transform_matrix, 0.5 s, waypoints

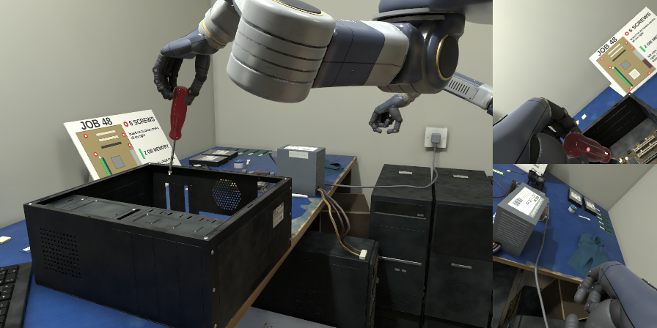R 523 -340 192, 0 0 -100, 99 17 0, 8, tips 18 31 106, 18 63 108, 7 43 74, -10 40 66, -22 39 60. L 442 430 363, 24 14 -96, -87 -41 -27, 22, tips 14 -29 124, 20 -69 125, 3 -65 125, -13 -62 121, -28 -65 109. Base. Camera -281 769 411, 80 -55 -24, -57 -82 -2
right matrix: -0.171 0.985 -0.003 0.523 0.985 0.171 0.002 -0.340 0.002 -0.002 -1.000 0.192; gripper: 0.008; thumb: 0.018 0.031 0.106; index: 0.018 0.063 0.108; middle: 0.007 0.043 0.074; ring: -0.010 0.040 0.066; little: -0.022 0.039 0.060
left matrix: 0.430 -0.871 0.236 0.442 -0.902 -0.409 0.137 0.430 -0.023 -0.272 -0.962 0.363; gripper: 0.022; thumb: 0.014 -0.029 0.124; index: 0.020 -0.069 0.125; middle: 0.003 -0.065 0.125; ring: -0.013 -0.062 0.121; little: -0.028 -0.065 0.109
base: 0.000 0.000 0.000

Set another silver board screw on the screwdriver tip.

right matrix: -0.171 0.985 -0.003 0.524 0.985 0.171 0.000 -0.340 0.001 -0.003 -1.000 0.192; index: 0.017 0.064 0.108; middle: 0.006 0.043 0.073; ring: -0.010 0.040 0.065; little: -0.021 0.039 0.059
left matrix: 0.422 -0.874 0.240 0.442 -0.906 -0.401 0.135 0.430 -0.021 -0.275 -0.961 0.363; gripper: 0.007; thumb: 0.020 -0.066 0.108; index: 0.020 -0.041 0.114; middle: 0.005 -0.054 0.120; ring: -0.013 -0.063 0.121; little: -0.028 -0.066 0.109
base: 0.000 0.000 -0.114
